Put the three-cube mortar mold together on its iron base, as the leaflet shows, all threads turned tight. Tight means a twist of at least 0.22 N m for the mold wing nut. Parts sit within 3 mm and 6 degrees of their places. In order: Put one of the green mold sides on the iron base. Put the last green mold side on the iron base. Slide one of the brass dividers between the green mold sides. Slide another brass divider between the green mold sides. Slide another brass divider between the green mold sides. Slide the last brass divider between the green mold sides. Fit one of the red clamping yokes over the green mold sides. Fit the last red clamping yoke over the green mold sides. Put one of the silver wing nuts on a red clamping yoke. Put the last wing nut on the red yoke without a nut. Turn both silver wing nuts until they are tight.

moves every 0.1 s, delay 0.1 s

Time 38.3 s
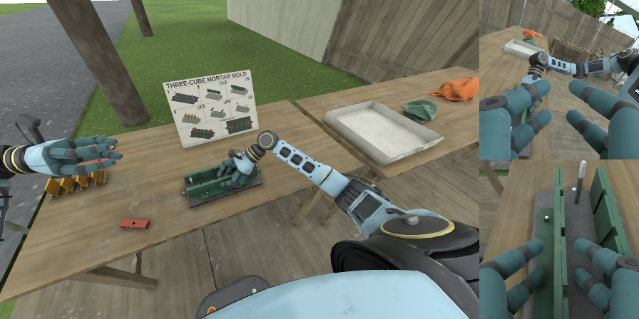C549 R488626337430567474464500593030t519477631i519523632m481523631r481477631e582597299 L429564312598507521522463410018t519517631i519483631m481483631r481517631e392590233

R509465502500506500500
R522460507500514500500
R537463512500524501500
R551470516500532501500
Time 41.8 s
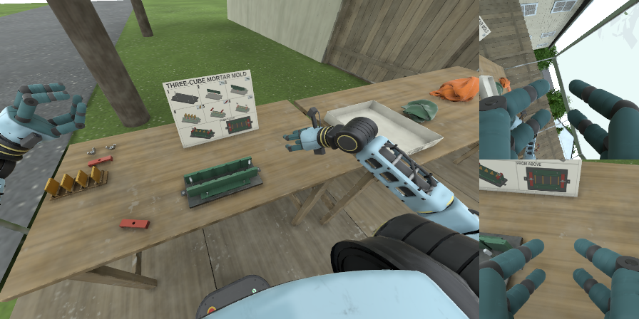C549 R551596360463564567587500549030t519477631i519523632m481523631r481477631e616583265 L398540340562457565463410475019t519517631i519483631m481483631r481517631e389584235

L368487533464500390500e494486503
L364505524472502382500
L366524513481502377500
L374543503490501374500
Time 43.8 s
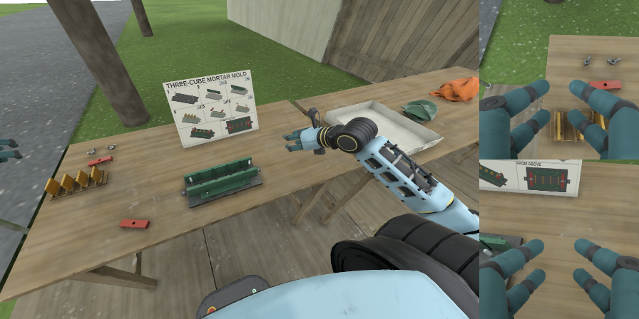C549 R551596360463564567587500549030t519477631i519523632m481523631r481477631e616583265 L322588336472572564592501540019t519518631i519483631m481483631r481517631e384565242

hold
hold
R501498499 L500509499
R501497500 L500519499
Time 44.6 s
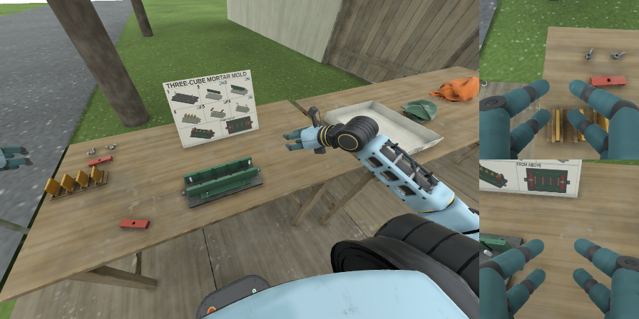C549 R551595361463564567587500549030t519477631i519523632m481523631r481477631e616583266 L322600336472572564592500540019t519518631i519483631m481483631r481517631e385569241

L500545499
L501535498
L501521499
hold
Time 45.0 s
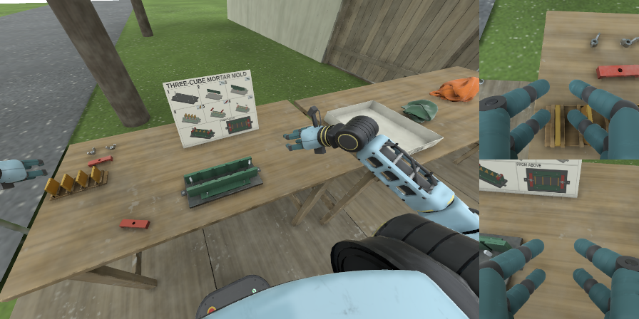C549 R551595361463564567587500549030t519477631i519523632m481523631r481477631e616583266 L322613336472572564592500540019t519518631i519483631m481483631r481517631e387574242

L500504499
hold
hold
hold
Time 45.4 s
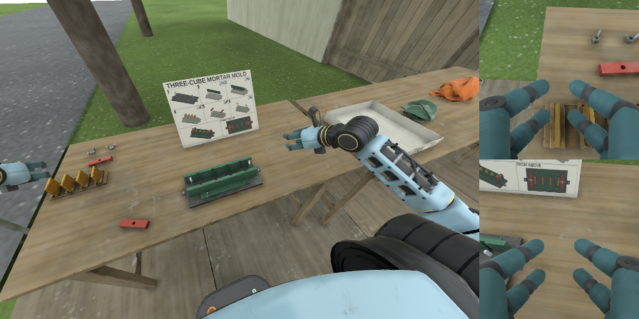C549 R551595361463564567587500549030t519477631i519523632m481523631r481477631e616583266 L322614336472572564592500540019t519518631i519483631m481483631r481517631e387574242

L501503497
L501508496499499500500
L501516494
L501521494
L501522495
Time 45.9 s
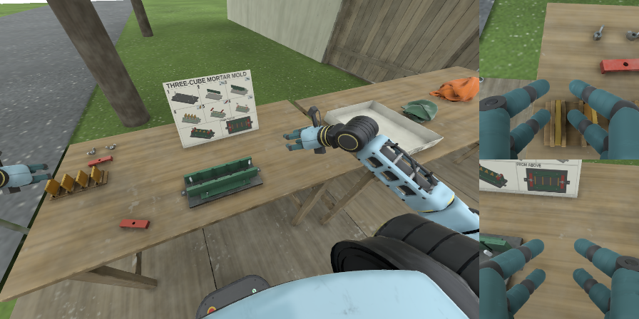C549 R551595361463564567587500549030t519477631i519523632m481523631r481477631e616583266 L322617334472572563591500541019t519518631i519483631m481483631r481517631e387575242

L501518497
L501512498
hold
hold
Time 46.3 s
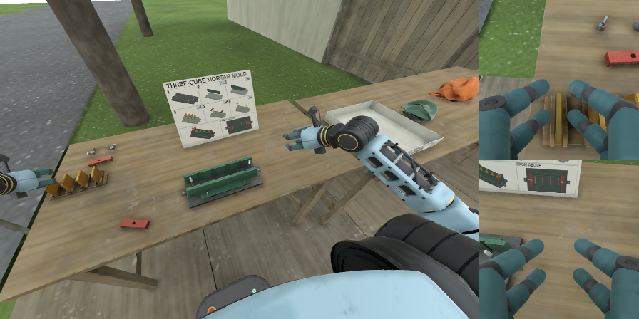C549 R551595361463564567587500549030t519477631i519523632m481523631r481477631e616583266 L323622334472572563591500541019t519518631i519483631m481483631r481517631e388577242

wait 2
Lm500511496r500489496
Lm500512495r500488495
Lm500512495r500488495
Lm500512494r500488494
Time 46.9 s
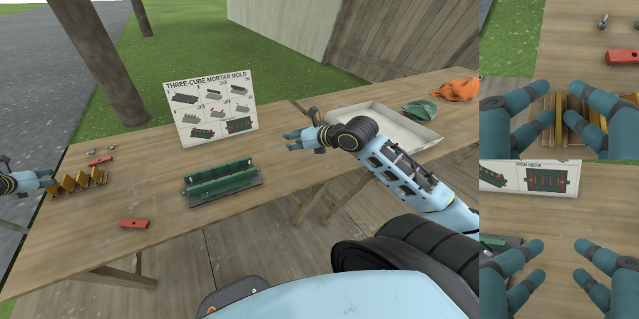C549 R551595361463564567587500549030t519477631i519523632m481523631r481477631e616583266 L323622334472572563591500541019t519518631i519483631m481490628r481510628e388577242

hold
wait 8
L501487499e495495495
L502474499e493492491
L510458499e488490483
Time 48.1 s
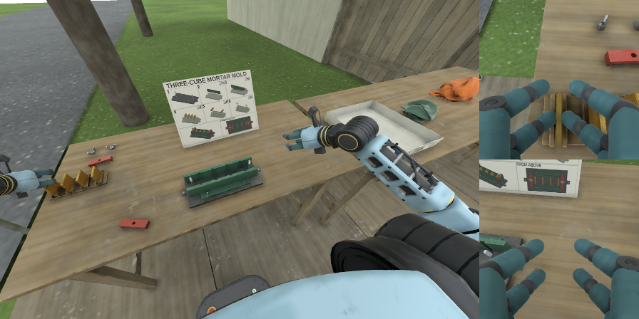C549 R551595361463564567587500549030t519477631i519523632m481523631r481477631e616583266 L323620334472572563591500541019t519518631i519483631m481490628r481510628e387576240

L521449500
L538451500
L553459501499501499500
L566472502498501499500
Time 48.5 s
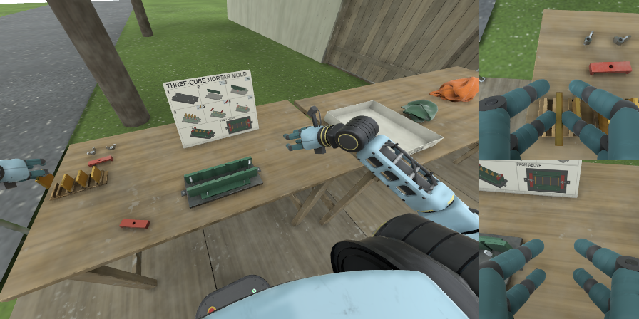C549 R551595361463564567587500549030t519477631i519523632m481523631r481477631e616583266 L331605334471572563591501541019t519518631i519483631m481490628r481510628e384574233

L573483502
L576490503498501499500
L577493503498502498500
L577494503498502498500
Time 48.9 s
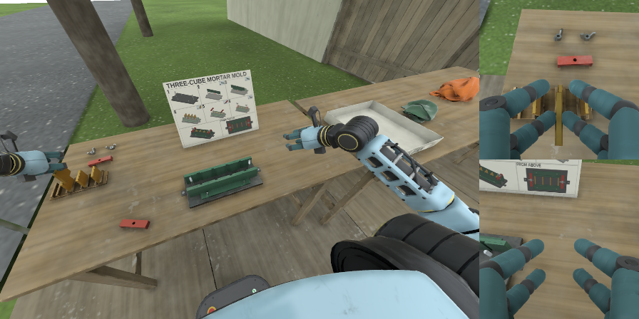C549 R551595361463564567587500549030t519477631i519523632m481523631r481477631e616583266 L353601335472574561592501540019t519518631i519483631m481490628r481510628e383576228

L577495503498502498500e503505504
L577495503498501498500
L577495503498501498500
L577494503498501499500
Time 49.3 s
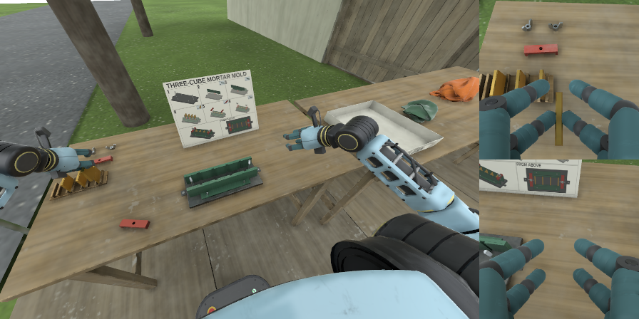C549 R551595361463564567587500549030t519477631i519523632m481523631r481477631e616583266 L377600337474576560592500539019t519518631i519483631m481490628r481510628e384578230

L576494503498501499500
L577494503498501499500
L576494503498501498500e518508532
L577494503498501498500e520506534
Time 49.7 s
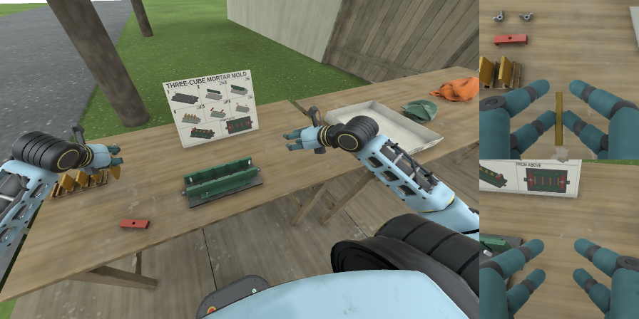C549 R551595361463564567587500549030t519477631i519523632m481523631r481477631e616583266 L400598338475577559592500538019t519518631i519483631m481490628r481510628e389582238

L576494503498501499500
L576494503498502499500
L576494503498502499500
L576494502498501499500e534502540
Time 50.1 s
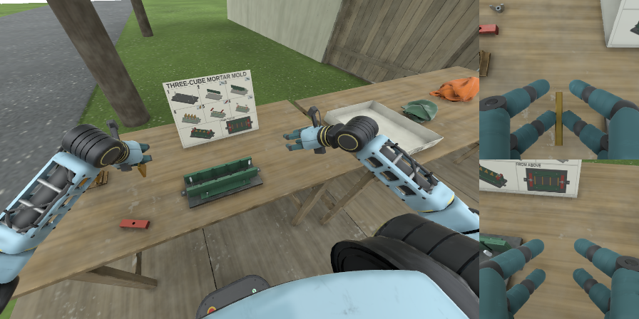C549 R551596361463564567587500549030t519477631i519523632m481523631r481477631e616583266 L423597339477579557593500537019t519518631i519483631m481490628r481510628e396584249

L576494502498501499500e537500540
L576496502498501499500e541498539
L574499502498501499500e543498536
L568509502498501499500
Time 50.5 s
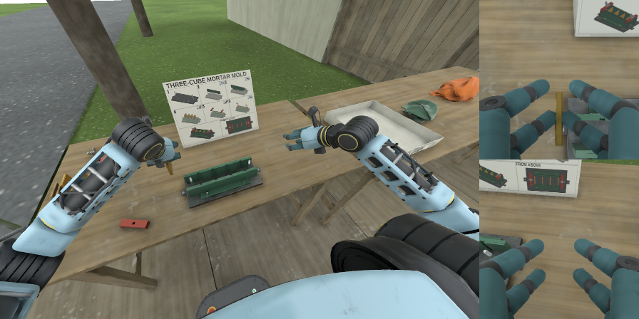C549 R551595361463564567587500549030t519477631i519523632m481523631r481477631e616583266 L446595340478580556593500536019t519518631i519483631m481490628r481510628e408583261

L559520501498501499500
L542527501
L525528500
L512520499
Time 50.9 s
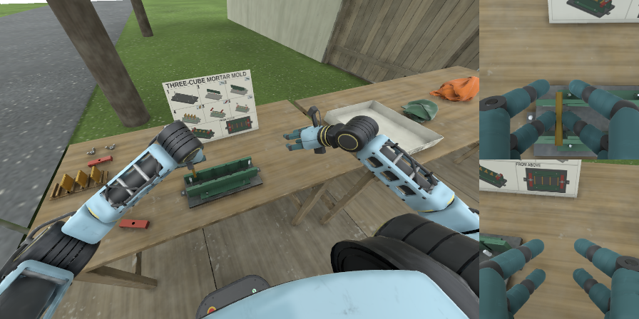C549 R551595361463564567587500549030t519477631i519523632m481523631r481477631e615583266 L461602341479581554593501536019t519518631i519483631m481490628r481510628e418586266

hold
L501504498
hold
hold
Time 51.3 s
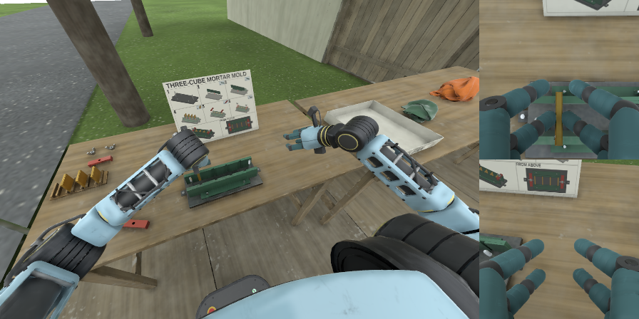C549 R551595361463564567587500549030t519477631i519523632m481523631r481477631e615583266 L463605341479581555593500536019t519518631i519483631m481490628r481510628e419587265

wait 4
L499500498
hold
hold
hold
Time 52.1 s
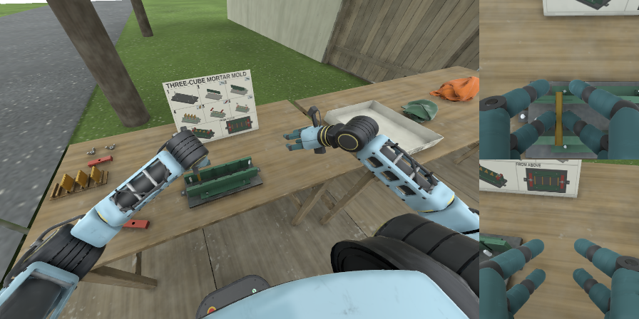C549 R551595361463564567587500549030t519477631i519523632m481523631r481477631e615583266 L463605341479581555593500536019t519518631i519483631m481490628r481510628e419587265

L500503498499500499500
L500506498498500499500
L499509498
L499510498
